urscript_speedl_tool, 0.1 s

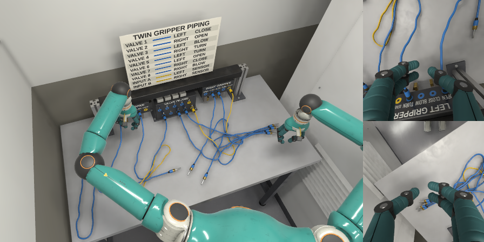R 468 925 564, 0 100 -1, -99 0 15, 15, tips 0 -16 146, 12 16 146, -12 16 147. L -217 966 653, -2 100 1, -100 -2 -3, 15, tips 0 16 146, 12 -16 147, -12 -16 147. Base. Camera 1128, 2 82 58, 100 -2 0

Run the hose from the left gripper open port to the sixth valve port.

speedl(in_tool([0.000, 0.000, 0.000, 0.00, 0.00, 0.00]), a=5) # right
rq_move(224) # right
set_thumb([0.000, 0.000, 0.000]) # right
set_index([0.000, 0.000, 0.000]) # right
set_middle([0.000, 0.000, 0.000]) # right
speedl(in_tool([0.132, -0.223, 0.049, 0.00, -0.04, 1.28]), a=5) # left
rq_move(224) # left
set_thumb([0.000, 0.000, 0.000]) # left
set_index([0.000, 0.000, 0.000]) # left
set_middle([0.000, 0.000, 0.000]) # left
set_base([0.000, 0.000, 0.00])
